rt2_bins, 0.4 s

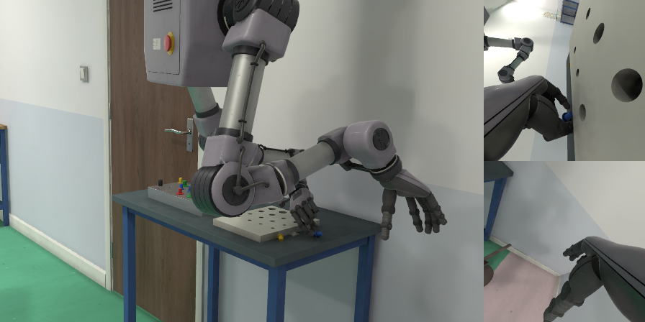R 335 -328 158, 1 -19 -98, 100 8 -1, 96, tips 15 -12 123, 26 105 124, 5 106 125, -16 106 122, -40 102 103. L 423 121 12, 29 -65 -71, 78 59 -22, 12, tips 14 -28 124, 22 -66 126, 5 -44 74, -11 -40 66, -27 -38 59. Base. Camera -479 -1144 500, 45 87 -18, 89 -46 3

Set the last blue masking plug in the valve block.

0 128 128 128 128 128 128 0 128 128 128 128 128 128 128 128 128 128 128 128 128 128 128 128 128 128 128 128 128 249 128 123 128 127 136 128 128 128 128 128 128 128 128 128 128 128 128 128
